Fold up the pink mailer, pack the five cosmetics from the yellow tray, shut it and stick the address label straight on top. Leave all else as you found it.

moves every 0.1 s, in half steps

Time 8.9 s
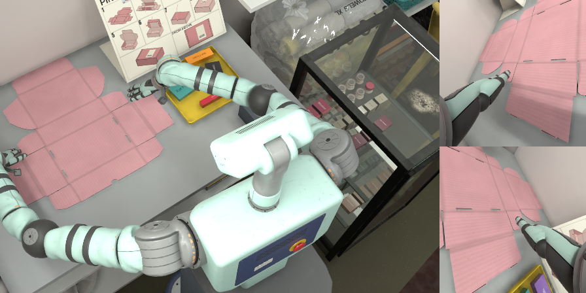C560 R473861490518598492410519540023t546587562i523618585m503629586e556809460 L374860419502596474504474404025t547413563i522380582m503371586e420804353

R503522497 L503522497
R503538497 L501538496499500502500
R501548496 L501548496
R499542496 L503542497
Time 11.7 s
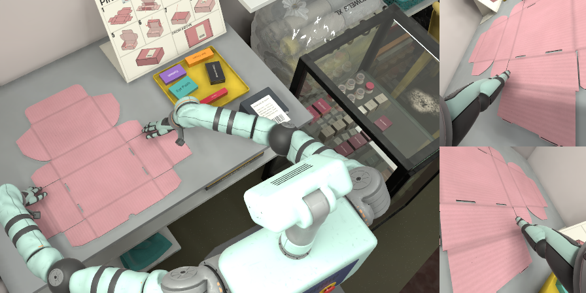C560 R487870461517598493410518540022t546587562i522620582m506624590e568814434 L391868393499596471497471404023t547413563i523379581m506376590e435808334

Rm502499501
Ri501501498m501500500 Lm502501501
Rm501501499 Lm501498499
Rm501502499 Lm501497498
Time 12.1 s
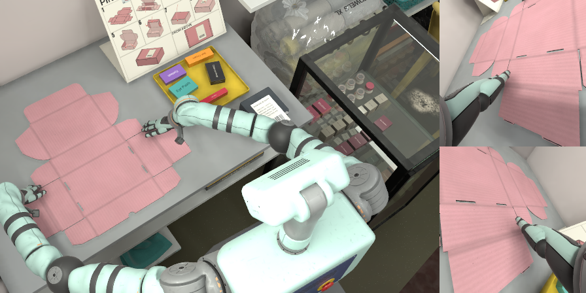C560 R486871463516599493410517540021t546587562i523619584m506625589e569814434 L389868395499596472497472404022t547413563i523379581m508377591e435808332

Rm500502499 Lm500497497
Rm501502498 Lm500497498
Rm501502498 Lm499496497
Rm502502497 Lm499496496
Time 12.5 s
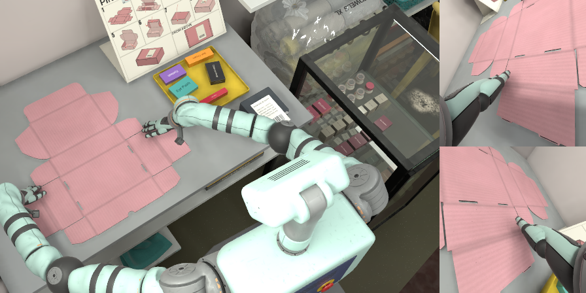C560 R486871462516598493410518540023t546587562i523619584m503627588e569814434 L389868394499596472497472404024t547413563i523379581m505374589e435808333

Rm502503497 Lm498495494
Rm503503497 Lm499495493
R503500497 L504502499494502500500m499496495
R511498491497496495500m503502497 L509498490492506500500m501497497
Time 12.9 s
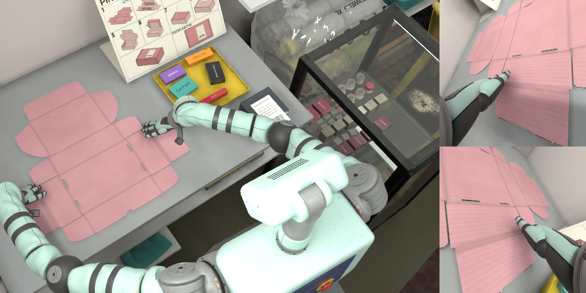C560 R486871462517598493410519540024t546587562i523619583m502630585e569815434 L390869394499595470496470405026t547413563i523379581m501370584e435808333

R520494483496492492500m504500500 L517494480489514501500
R534492471497488491500i500501498 L525490466485522502500
R549490463495482488500i500501497m505498502 L533484456480528502500m504502502
R558486468492478485500i500502497m506498502 L542484459480530502500
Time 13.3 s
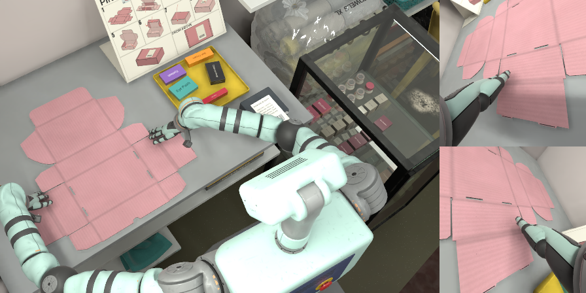C560 R493870458523597492409524533024t546587562i523619583m501629585e576817437 L393867388493592463484462409027t547413563i523379581m498368582e434807326

R563486478493474481500i500501498m507501498 L549488465483526501500m506502502
R566488491493472481500i500500499 L556492475487520500500m507501502
R567488500493474481500m506503496 L560494483490514499500m508500501
R567490506495478484500i500500499m506502496 L566498489492508500500m509500501
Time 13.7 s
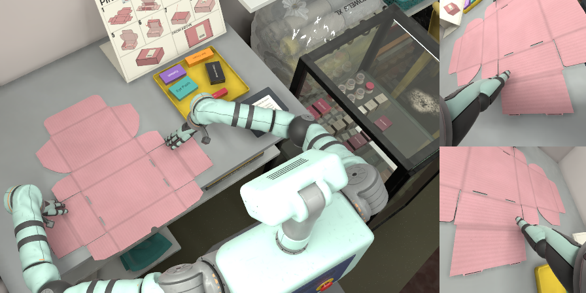C560 R507867456535593494408536516023t546587562i522617585m503629586e584816441 L404865382486589457473454415025t547413563i523379581m498371585e433806318

R568492511498480487500i500503496m506502496 L571500493m510500500
R570492511497482489500m505501496 L575502496497504497500m510500500
R569492513497486491500 L575502500m511500500
R567494514497488491500m503501496 L575502502m511499499
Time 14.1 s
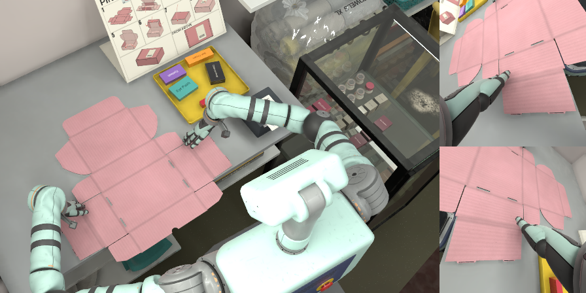C560 R523865459543590498410543503022t546587562i522618585m506627586e595815444 L420865382485589457472454415025t547413563i523379581m501372587e433806312

R563494513499488491500 L568502502m512499499
R550494509500490494500m502505493 L556502501m512499498
R534494504499492496500m501503497 L540502500
R518496502m501506493 L523502499
